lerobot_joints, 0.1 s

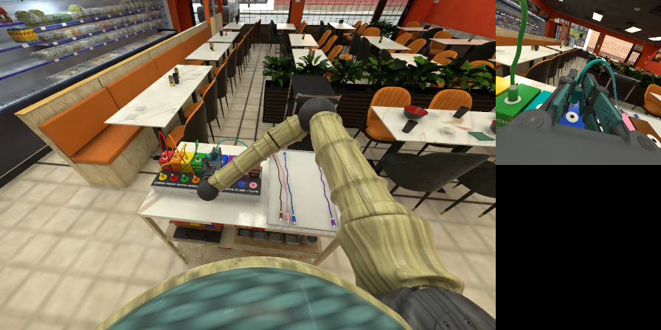R joints 93 15 53 111 3 105 127, 791 9 1108, 97 -22 -3, -22 -97 0, 14. Torso joints 838. Base. Head -11 46. Camera 130 -16 1687, 68 -14 -72, -19 -98 0
{"j1.pos": 93.5, "j2.pos": 15.5, "j3.pos": 53.2, "j4.pos": 110.6, "j5.pos": 2.7, "j6.pos": 105.4, "j7.pos": 126.7, "grip.pos": 12, "t1.pos": 837.9, "forward.pos": 0.0, "left.pos": 0.0, "turn_left.pos": 0.0, "pan.pos": -11.2, "tilt.pos": 45.9}

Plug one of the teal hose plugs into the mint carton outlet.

{"j1.pos": 91.2, "j2.pos": 10.8, "j3.pos": 55.0, "j4.pos": 104.7, "j5.pos": 4.7, "j6.pos": 107.9, "j7.pos": 126.2, "grip.pos": 0, "t1.pos": 838.9, "forward.pos": 0.0, "left.pos": 0.0, "turn_left.pos": 0.0, "pan.pos": -11.2, "tilt.pos": 45.9}
